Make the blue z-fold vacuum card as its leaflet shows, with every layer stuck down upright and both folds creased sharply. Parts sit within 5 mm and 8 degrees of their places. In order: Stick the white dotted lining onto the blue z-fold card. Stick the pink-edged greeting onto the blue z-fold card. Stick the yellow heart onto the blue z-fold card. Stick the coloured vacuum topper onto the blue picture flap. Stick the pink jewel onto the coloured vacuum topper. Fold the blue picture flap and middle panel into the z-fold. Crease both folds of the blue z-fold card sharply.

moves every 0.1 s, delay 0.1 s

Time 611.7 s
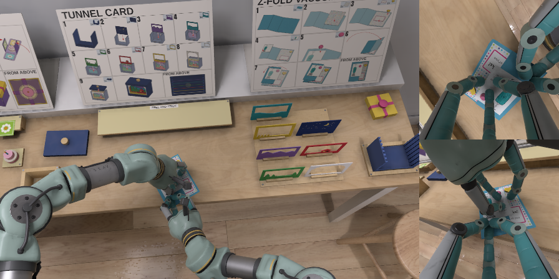C567 R473763312459553574580559503003t500490647i508505646m491505647e553694247 L474764330526595515504515401018t500517646i515491647m485491646e412672283

R500499500m501500500
R501496498
R503493494 Lt500517505m486493505
R507491488
R511491483 Lt500516505
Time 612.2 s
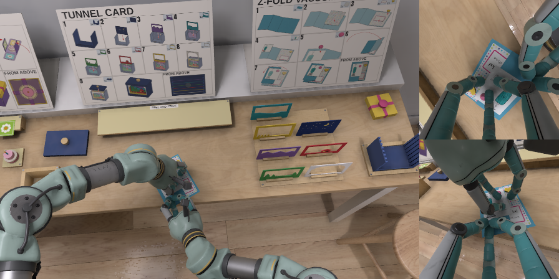C567 R474762311459553574580559503003t500490647i508505646m492505647e554694247 L474764330526595515504515401019t500518646i515491647m484491647e412672283

R512492480
R511493481 Lt500515505m487493505
R507496487 Lt500514505
hold
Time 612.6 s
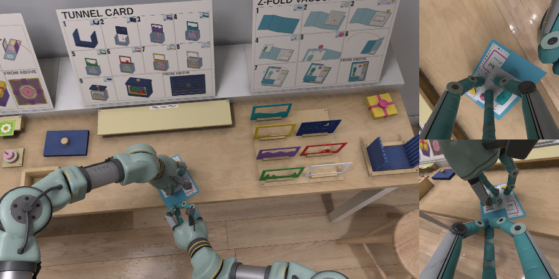C567 R478759304459553574580559503003t500490647i508505646m492505647e560692246 L474764330526595515504515401020t500518646i515491647m484490647e412672283

Lt500513505m487494505
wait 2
Lt500512505m487495505
hold
Lt500511505
